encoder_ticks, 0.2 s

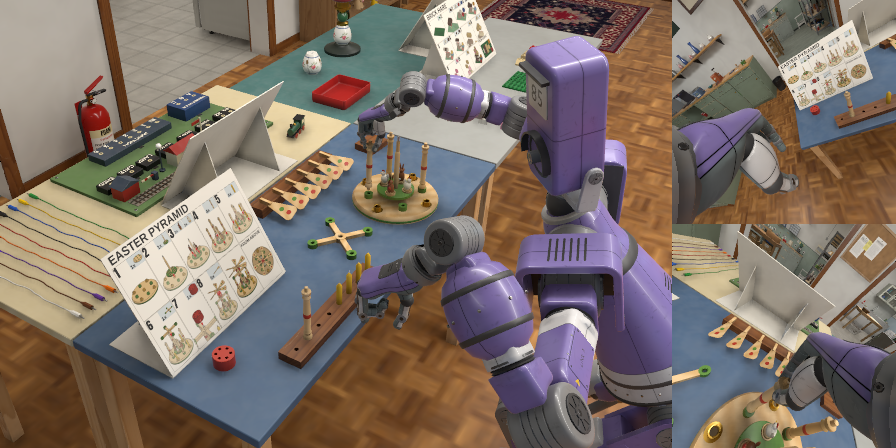R joints 118 69 -73 82 67 -67 31, 616 -459 194, 4 0 -100, 96 -29 4, 5, tips 15 32 124, 16 60 125, 7 45 63, -10 42 56. L joints 19 89 60 125 94 -99 36, 383 358 342, 0 0 -100, -100 -4 0, 24, tips 15 -19 124, 15 -75 126, 6 -43 74, -10 -40 66. Torso joints 332. Base. Camera 195 1227 1167, 24 -78 -58, -96 -29 0
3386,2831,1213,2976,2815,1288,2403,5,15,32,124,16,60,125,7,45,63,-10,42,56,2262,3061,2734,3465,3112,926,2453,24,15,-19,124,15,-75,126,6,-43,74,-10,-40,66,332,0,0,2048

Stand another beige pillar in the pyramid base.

3376,2833,1212,2972,2811,1301,2402,0,16,40,122,17,52,123,6,44,63,-10,42,57,2262,3061,2734,3466,3112,926,2454,24,15,-19,124,14,-75,125,6,-43,74,-10,-40,66,332,0,0,2048
